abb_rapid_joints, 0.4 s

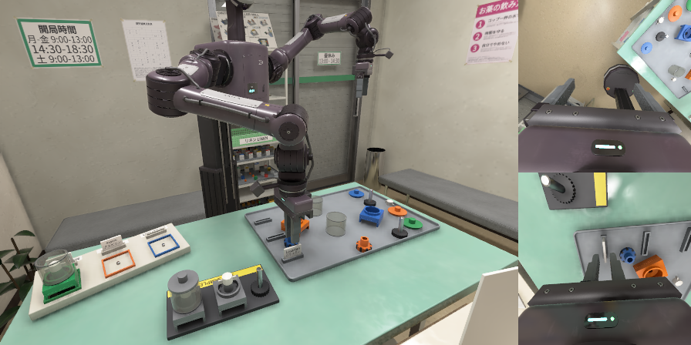R joints 64 64 -79 85 -76 -10 55, 472 -393 80, 0 0 -100, -81 59 0, 19. L joints 145 43 -137 100 -80 36 134, 483 285 377, 0 0 -100, 0 -100 0, 110. Torso joints 846. Base. Camera 698 -882 452, -51 79 -35, 85 53 -5
T_ROB_R: MoveAbsJ [64.2,64.0,-79.3,84.9,-75.9,-9.8,54.6], vmax, fine, tool0;
T_ROB_R: g_MoveTo 18.9;
T_ROB_L: MoveAbsJ [144.9,42.5,-136.6,99.9,-79.9,35.8,134.4], vmax, fine, tool0;
T_ROB_L: g_MoveTo 110.0;
Set_torso [845.7];
Set_base [0.0,0.0,0.0];

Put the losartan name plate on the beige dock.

T_ROB_R: MoveAbsJ [60.9,61.9,-80.5,81.4,-71.3,-10.6,52.6], vmax, fine, tool0;
Set_base [0.0,0.2,0.0];
